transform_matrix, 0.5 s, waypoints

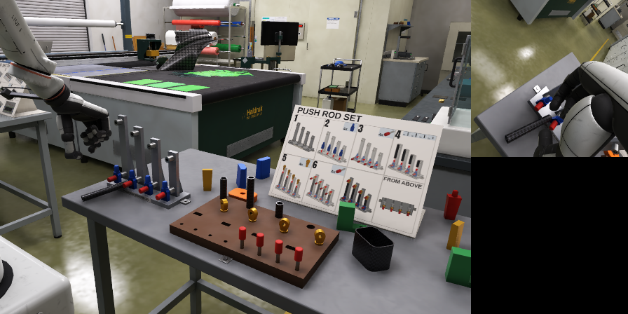R 532 350 110, 4 -14 -99, 95 31 -1, 22, tips 23 35 156, 24 95 157, 9 62 106, -14 57 94, -30 55 85. Base. Camera -53 -539 462, 79 51 -33, 55 -83 2
matrix: -0.309 0.950 0.037 0.532 0.941 0.311 -0.135 0.350 -0.140 -0.007 -0.990 0.110; gripper: 0.022; thumb: 0.023 0.035 0.156; index: 0.024 0.095 0.157; middle: 0.009 0.062 0.106; ring: -0.014 0.057 0.094; little: -0.030 0.055 0.085
base: 0.000 0.000 0.000

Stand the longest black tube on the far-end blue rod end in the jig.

matrix: 0.237 0.970 -0.050 0.518 0.970 -0.239 -0.042 0.347 -0.053 -0.039 -0.998 0.086; gripper: 0.018; thumb: 0.024 0.039 0.154; index: 0.024 0.091 0.156; middle: 0.008 0.062 0.106; ring: -0.014 0.057 0.093; little: -0.029 0.055 0.085
